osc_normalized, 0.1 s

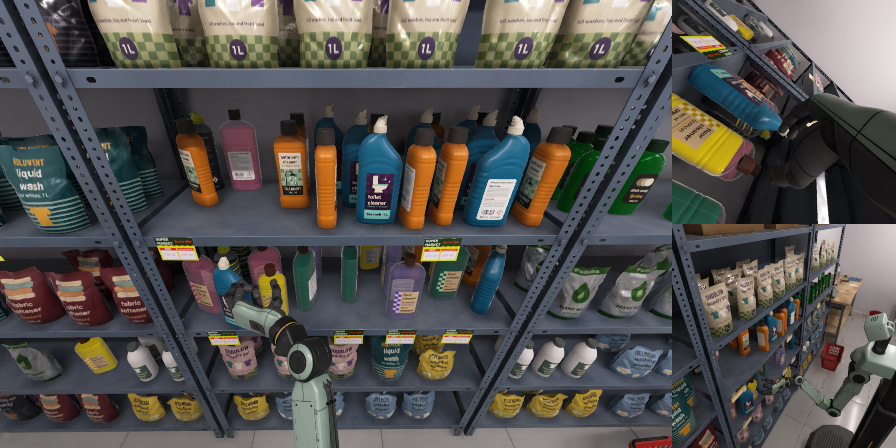R 641 209 998, 99 15 4, -15 99 0, 62, tips 20 16 148, 31 97 150, 9 97 150, -13 49 80. Base. Head 0 31. Camera 120 0 1513, 85 0 -52, 0 -100 0

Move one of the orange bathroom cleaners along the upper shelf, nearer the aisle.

[-0.032, 0.055, 0.116, -0.002, 0.003, 0.009, -0.08, 0.000, 0.000, 0.000, 0.000, 0.000, 0.000, 0.000, 0.000, 0.000, 0.000, 0.000, 0.000, 0.000, 0.000, 0.000, 0.000, 0.000]
